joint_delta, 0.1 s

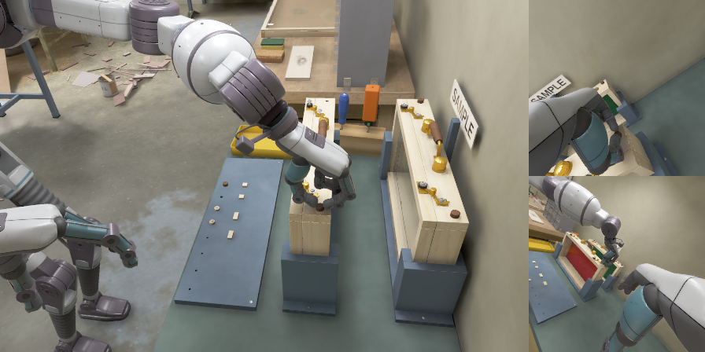R joints 73 99 -54 111 118 -34 -29, 620 -516 347, 25 15 -96, 84 46 29, 119, tips 21 -14 152, 30 130 154, 6 130 155. L joints 107 -8 -83 45 49 -70 59, 937 -245 253, 0 0 -100, -100 0 0, 0, tips 23 -43 134, 27 -72 137, 9 -56 79. Torso joints 474. Base. Camera 954 -828 783, -16 77 -62, 99 15 -6

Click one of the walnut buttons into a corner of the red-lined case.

R500499500499500500499500t500500500 L499498500496500501498502t500501500i500498500m500500500 B500500500
